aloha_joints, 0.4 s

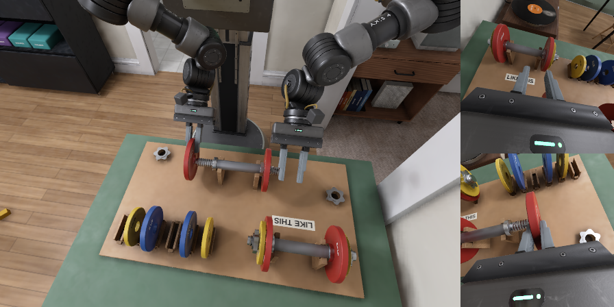R joints 101 -13 -125 106 -77 -41 36, 547 -2 937, 74 0 -68, 0 -100 0, 13. L joints 102 42 -120 117 -42 -53 -30, 639 266 1005, 82 0 -57, 0 -100 0, 31. Torso joints 757. Camera 921 171 1500, -55 -9 -83, -15 99 -1
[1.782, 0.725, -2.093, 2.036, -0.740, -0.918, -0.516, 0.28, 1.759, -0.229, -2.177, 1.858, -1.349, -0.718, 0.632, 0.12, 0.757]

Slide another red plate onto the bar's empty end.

[1.783, 0.728, -2.093, 2.040, -0.739, -0.920, -0.516, 0.28, 1.744, -0.262, -2.186, 1.824, -1.359, -0.740, 0.639, 0.00, 0.757]
